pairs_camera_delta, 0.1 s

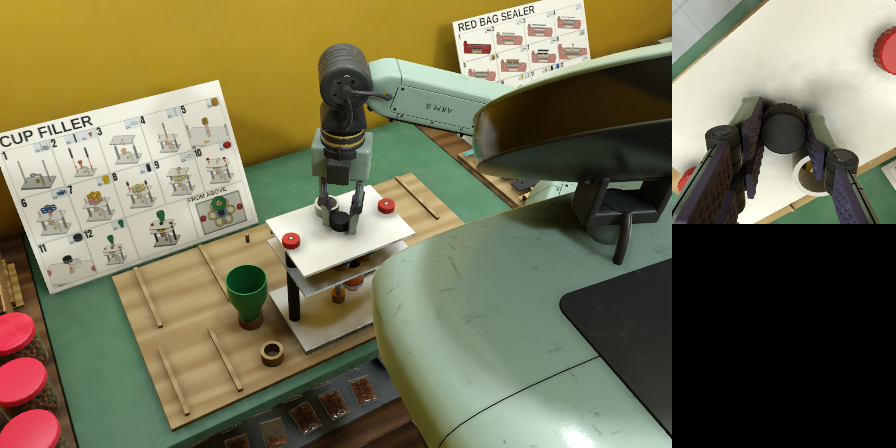R 7 -13 967, -1 74 67, -99 -10 9, 29. Base. Camera 864, 2 -74 -67

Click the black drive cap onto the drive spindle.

position x=+0 y=+0 z=+1 rotation rx=-0.1 ry=+0.0 rz=+0.0 grip=-28
